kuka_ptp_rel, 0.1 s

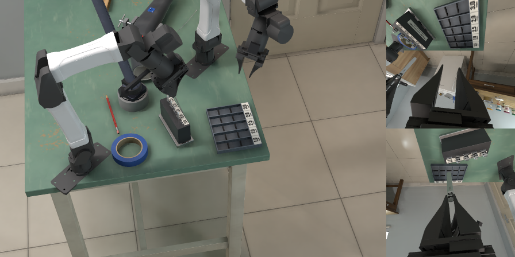R joints 56 -11 91 67 87 -8, 225 -53 1034, 26 48 -84, -90 43 -3, 12. L joints 15 4 81 84 59 -48, 327 165 1011, 2 -54 -84, 92 35 -20, 30. Camera 1092 -954 2385, -42 48 -77, 77 64 -2

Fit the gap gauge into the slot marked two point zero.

R: PTP_REL {A1 -0.21, A2 3.45, A3 -2.94, A4 4.06, A5 -0.11, A6 -0.49}
R: GRIP(1.8)
L: PTP_REL {A1 -0.70, A2 0.37, A3 -0.67, A4 0.42, A5 1.00, A6 1.41}
